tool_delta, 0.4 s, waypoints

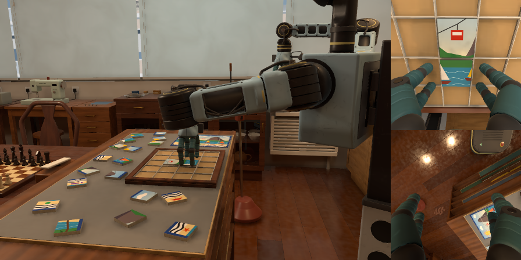R 380 132 1461, 0 100 0, -64 0 -77, 112, tips 19 -66 131, 19 66 131, -19 66 131, -19 -66 131. L -27 350 1098, -1 100 0, 17 0 99, 74, tips 19 46 131, 19 -45 131, -19 -44 131, -19 44 131. Base. Camera 397, 0 22 97, 100 2 0

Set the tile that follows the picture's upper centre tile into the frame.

R500500500500500500500 L513433484500500449502t500501500i500498500m500498500r500502500 B500500500
